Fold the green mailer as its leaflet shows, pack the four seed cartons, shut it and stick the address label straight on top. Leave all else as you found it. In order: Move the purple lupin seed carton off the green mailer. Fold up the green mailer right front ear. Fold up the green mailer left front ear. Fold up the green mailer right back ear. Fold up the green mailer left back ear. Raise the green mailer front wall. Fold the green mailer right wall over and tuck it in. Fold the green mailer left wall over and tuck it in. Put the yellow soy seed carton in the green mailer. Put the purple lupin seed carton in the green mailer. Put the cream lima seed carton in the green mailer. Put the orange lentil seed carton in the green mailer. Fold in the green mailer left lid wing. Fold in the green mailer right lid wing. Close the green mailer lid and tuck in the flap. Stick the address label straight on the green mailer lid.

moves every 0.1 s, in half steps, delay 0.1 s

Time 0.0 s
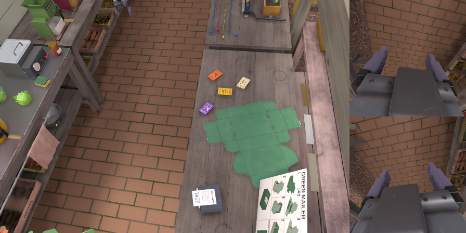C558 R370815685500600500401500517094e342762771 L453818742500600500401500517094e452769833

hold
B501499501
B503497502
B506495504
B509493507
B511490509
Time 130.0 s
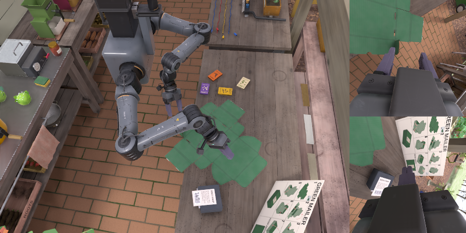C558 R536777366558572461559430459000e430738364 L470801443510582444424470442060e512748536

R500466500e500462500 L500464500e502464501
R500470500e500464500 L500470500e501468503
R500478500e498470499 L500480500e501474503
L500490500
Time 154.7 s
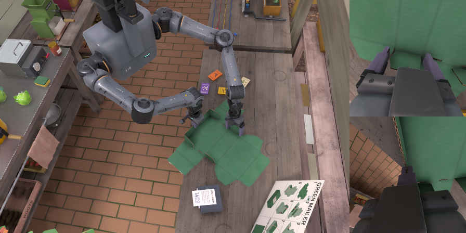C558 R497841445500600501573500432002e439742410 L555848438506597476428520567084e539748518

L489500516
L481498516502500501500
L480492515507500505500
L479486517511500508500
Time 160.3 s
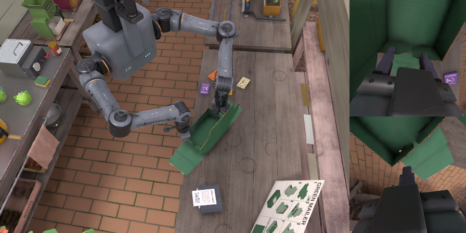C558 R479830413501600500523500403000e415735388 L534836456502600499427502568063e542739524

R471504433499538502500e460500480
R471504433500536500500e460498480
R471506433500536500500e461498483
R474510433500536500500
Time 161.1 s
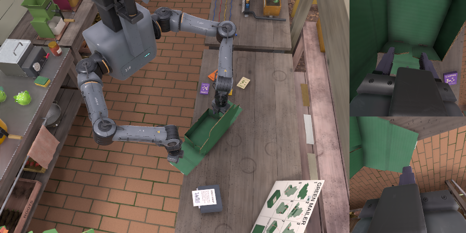C558 R468834385500600500470500405000e401737382 L534836456502600499427502568063e542739524

R484534460500534500500
R490540476500530500500
R494536488500524500500
R498528496500516500500
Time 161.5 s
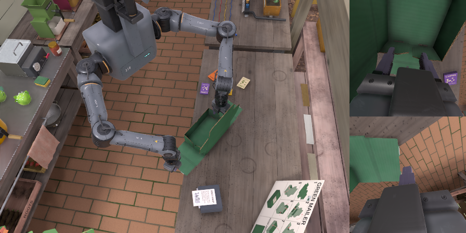C558 R465842377500600500446500416000e398743382 L534836456502600499427502568063e542739524

R498514499
hold
R497500501
hold
hold
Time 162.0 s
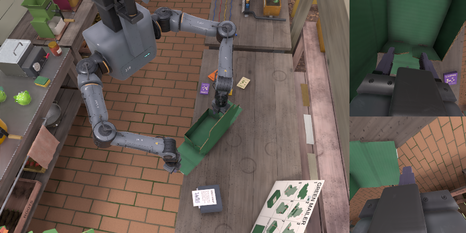C558 R465844377500600500443500418000e399744382 L534836456502600499427502568063e542739524

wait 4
R497520501499502502500
R498538503
R501544506
R502540504
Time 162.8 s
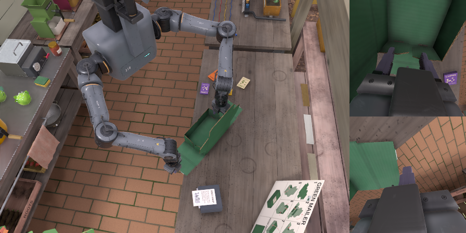C558 R465848377500600500443500418000e400746383 L534836456502600499427502568063e542739524

R504526508
R506512509e512502504
R508504510
R508502513
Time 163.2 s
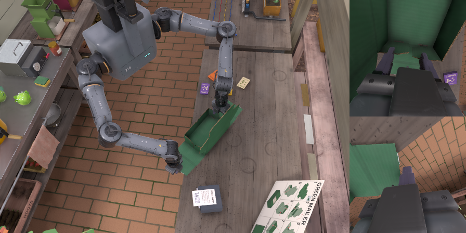C558 R467854379500600500443500418000e403749385 L534836456502600499427502568063e542739524

R508500510499500497500
R505498506496500495500
R505498506490500486500
R505498506486502478500
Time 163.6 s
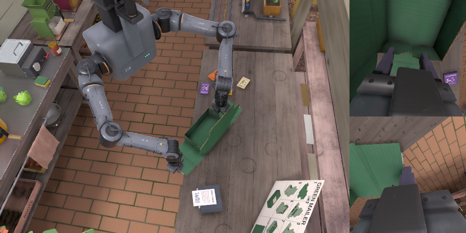C558 R468854381501600498442499418000e403749385 L534836456502600499427502568063e542739524

R504496505484502474500 L495520504
R504494505482502470500
R504494505480502469500
R503492507481504472500e448502491
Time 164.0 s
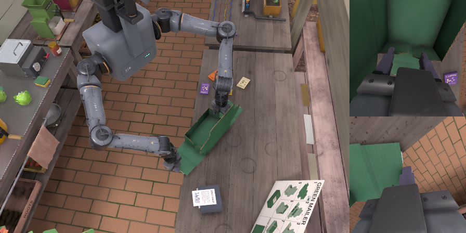C558 R468853380519597485441499419000e391750381 L534836456502600499427502568063e542739524

R502484508484506477500e463496494
R502472508490508483500
R505460511495508489500
R510448514498506496500
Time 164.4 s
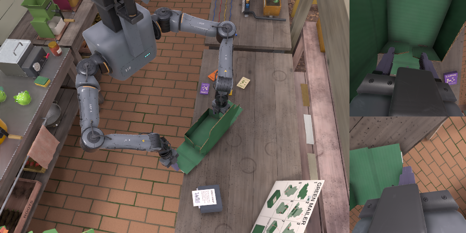C558 R469850381533590472437499423000e382750380 L534836456501600499427502568063e542739524

R515442517
R518440523
R521442526e523474499
R524446529e532472500
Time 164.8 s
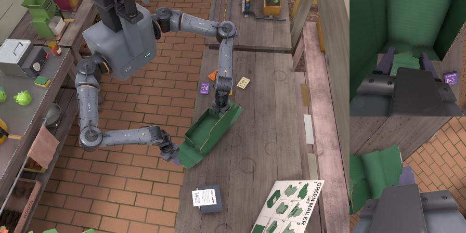C558 R472836385534589470434499424000e385744379 L534836456501600499427501568063e542739524

R528448534
R531452539
R535458541
R537464545
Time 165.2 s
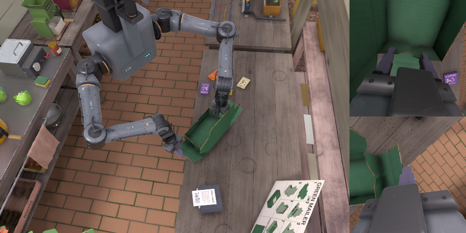C558 R477826391534589470435499424000e391741380 L534836456501600499427501568063e542739524

R539470546
R540476547e558486518
R535486544501500498500e549488517
R527496535501500498540
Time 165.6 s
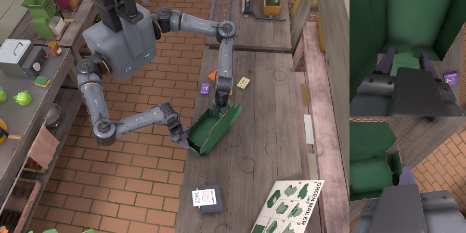C558 R486819401534589470435499424000e403738383 L534836456501600499427501568063e542739524

R514510519504500498540
R504520505505500496540
R492530494506500495540
R487538491508500496540
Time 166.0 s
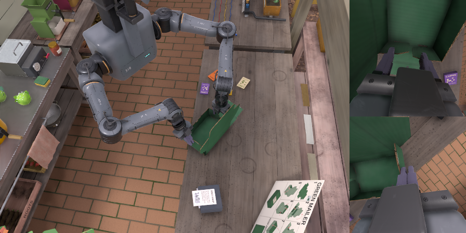C558 R490820405536589472434502425012e406739385 L534836456501600499427501568063e542739524

R485546490508500496538
R490536490507500493500
R498530499508500491500
R506526512512500489500
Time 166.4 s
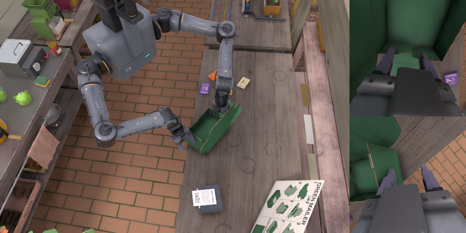C558 R488828403539589477434510425064e399744382 L534836456501600499427502568063e542739524

R519522525515498489500
R528518537515498489500e501520506
R535516544514500490500e516516509
R542512551511500491500e525518513
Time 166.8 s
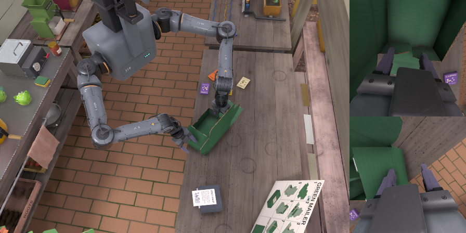C558 R491833407546587486436522426062e395749382 L534836456501600499427501568063e542739524

R536512547e531516514
R525512537
R514514522493500507500
R505518511484500513500
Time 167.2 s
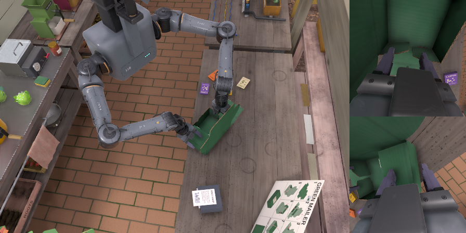C558 R499835415550586490437528428064e402752385 L534836456501600499427502568063e542739523

R499522504479500517500
R492526497476500520500 L495516507
R488528489476500520500 L495514507
R483532486476500520500e549502531 L495512507
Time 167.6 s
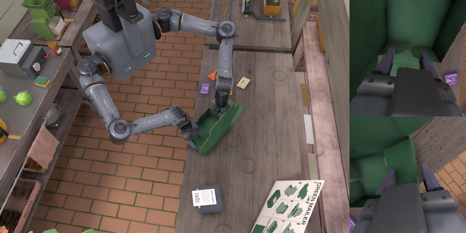C558 R499839416540589478435510425065e413753391 L534836456501600499427501568063e542739523

R483534483479500517500e541502529 L495510507
R484534484483500515460
R486530488488502511460
R490524493492500509460 L495508504
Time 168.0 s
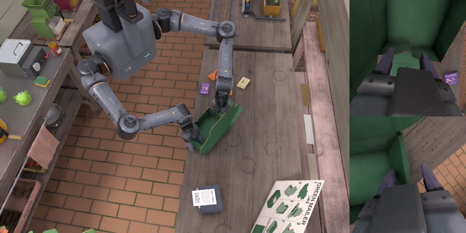C558 R497846413529589464435491425065e422754397 L534836456501600499427501569064e542739524

R492518497495500507500
R492516494497500505460 L495510504
R489512492498500503467
hold
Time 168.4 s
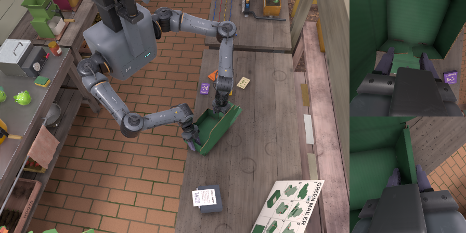C558 R496849413526588461435486425037e424756399 L534835457501600500427501568064e542739524

hold
R494512498
R498512503500502500500
R499512504504502498500
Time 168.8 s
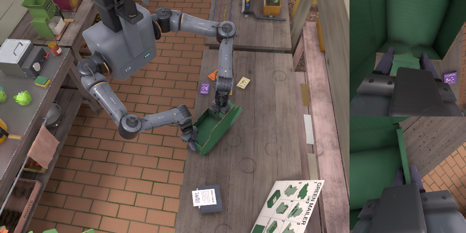C558 R495849412527588462435487425018e422755398 L534835456501600500427501568064e542739523

R501512506507500493500
R501510506508500491494
R501510506507500493500
R501508506506500495500
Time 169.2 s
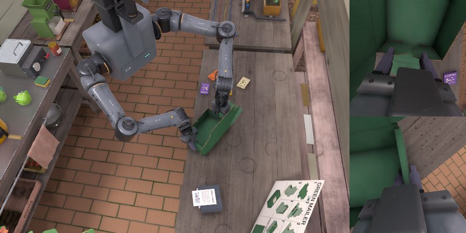C558 R496849412532589467435496424015e418756395 L534835456501600500427501568064e542739524

hold
hold
hold
hold
R498510503
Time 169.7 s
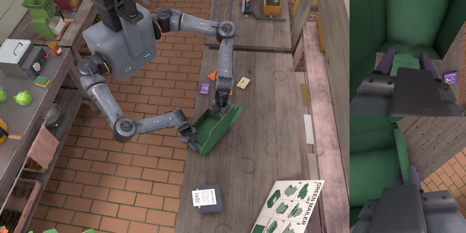C558 R496850412534589470435499424014e416756394 L534835456501600500427501568063e542739524

R498514503
R496520502
R497524501
R497528501500500500507
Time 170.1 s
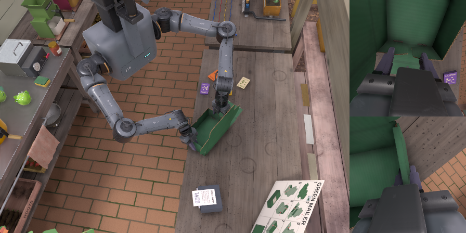C558 R496851412534589470434499424014e416757394 L534835456501600500427501568063e542739524

R496532499e502508504
R497534498
R497536498
R498532496496500495500
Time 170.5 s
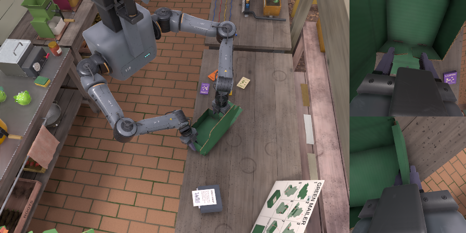C558 R496851413532590471434499425014e417757394 L534835456501600500427501568063e542739524

R498530496
R498524496
R498518496
R499514497
R499510497
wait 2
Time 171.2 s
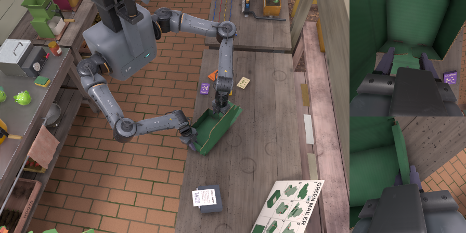C558 R496851412532590472434500424014e416757394 L534835456501600500427501568063e542739524

L498500510502498501500
L500490517502494501460
L507480525500488500460
L517476529500480500460e509478533
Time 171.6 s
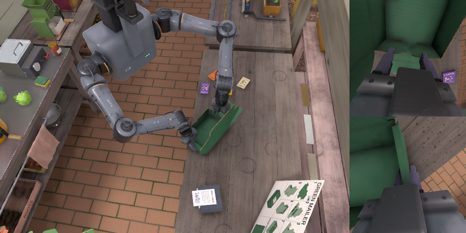C558 R496851412533590471434500424014e416757394 L534834458500600500426500567064e543739525

L522484532500472500460e508472530
L526492533500468500460e507480532
L527496535500466500460
L529498535500464500471
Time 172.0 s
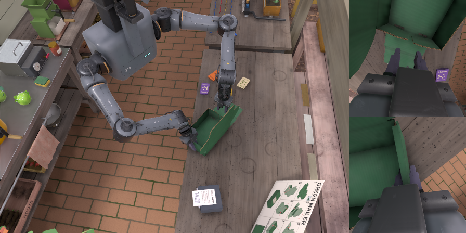C558 R496851412533590471434500424014e416756394 L539831465500600500414500551029e545734532

L529502535500464500500
L529502535500464500500
L528502537500464500500
L529502535500466500500
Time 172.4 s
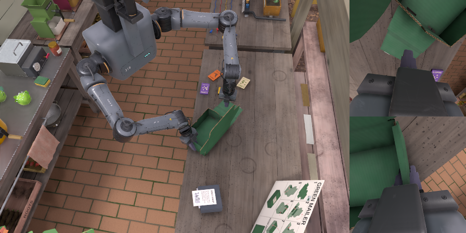C558 R496851412533590471434500425014e416756394 L546830472501600500403501525000e546735540

L528506534500466500500
L529508532500464500500
L530510533500464500500
L532510532500466500500
